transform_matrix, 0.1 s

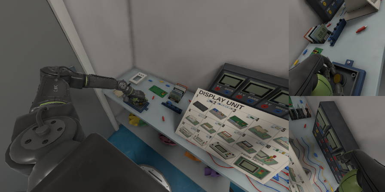R 597 -334 370, -30 -14 -94, 86 39 -33, 96, tips 15 -12 123, 21 106 124, 4 106 125, -13 107 122, -28 104 102. L 456 318 15, 1 -7 -100, -71 70 -6, 12, tips 17 -28 107, 18 -65 108, 6 -45 64, -10 -42 58, -22 -41 53. Base. Head 33 47. Camera 90 44 600, 57 37 -73, 55 -84 0
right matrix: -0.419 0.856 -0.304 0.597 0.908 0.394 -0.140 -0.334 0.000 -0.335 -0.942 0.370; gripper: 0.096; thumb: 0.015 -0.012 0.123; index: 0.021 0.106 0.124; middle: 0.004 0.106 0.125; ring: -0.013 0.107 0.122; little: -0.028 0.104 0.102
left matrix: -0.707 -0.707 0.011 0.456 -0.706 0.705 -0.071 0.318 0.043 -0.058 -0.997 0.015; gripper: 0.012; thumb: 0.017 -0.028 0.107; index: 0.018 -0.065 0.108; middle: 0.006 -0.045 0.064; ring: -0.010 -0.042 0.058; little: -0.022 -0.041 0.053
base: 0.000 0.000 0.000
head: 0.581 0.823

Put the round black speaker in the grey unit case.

right matrix: -0.418 0.856 -0.304 0.597 0.908 0.394 -0.140 -0.334 0.000 -0.335 -0.942 0.370
left matrix: -0.705 -0.709 -0.012 0.456 -0.703 0.701 -0.118 0.317 0.092 -0.075 -0.993 0.013; gripper: 0.000; thumb: 0.017 -0.030 0.105; index: 0.019 -0.060 0.106; ring: -0.010 -0.041 0.058; little: -0.021 -0.041 0.053
